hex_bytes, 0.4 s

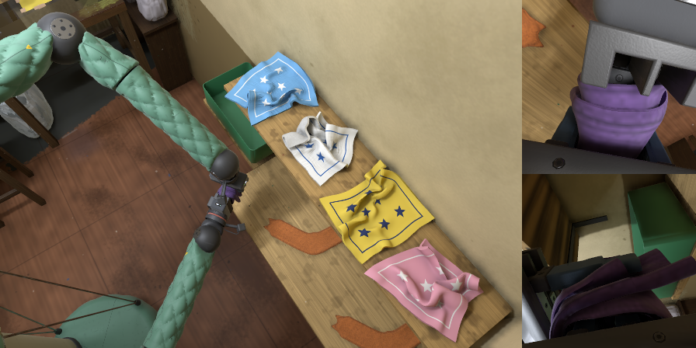R -108 1128 518, 39 -6 92, 3 100 5, 11. L -113 1148 506, 4 99 10, -92 0 38, 44. Base. Camera 2079, -2 90 43, 100 2 0

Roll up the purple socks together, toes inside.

8018017AD800800800E4E8008008008008008009A2800800800
